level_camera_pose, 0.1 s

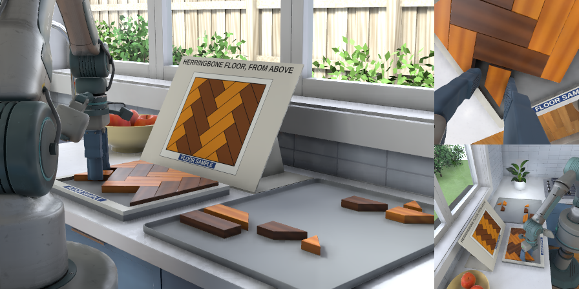R -269 348 1392, 1 100 -1, -6 -1 -100, 49. Base. Camera 379, 0 20 98, 100 1 0
R433587598501600499494499400049 B500500500

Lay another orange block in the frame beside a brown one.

R433587598500600500494500400054
